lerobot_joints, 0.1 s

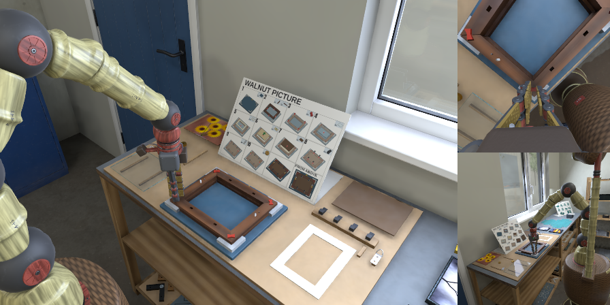R joints -7 -3 34 107 0 42 54, 475 51 848, 0 0 -100, -73 -69 0, 12. Torso joints 80. Camera -37 -628 1597, 61 54 -58, 66 -75 -2
{"j1.pos": -6.7, "j2.pos": -3.4, "j3.pos": 34.5, "j4.pos": 106.8, "j5.pos": -0.3, "j6.pos": 41.9, "j7.pos": 53.5, "grip.pos": 9, "t1.pos": 80.3}

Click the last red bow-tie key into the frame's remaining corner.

{"j1.pos": -7.1, "j2.pos": -4.6, "j3.pos": 33.0, "j4.pos": 106.5, "j5.pos": 0.9, "j6.pos": 44.5, "j7.pos": 48.1, "grip.pos": 34, "t1.pos": 80.0}
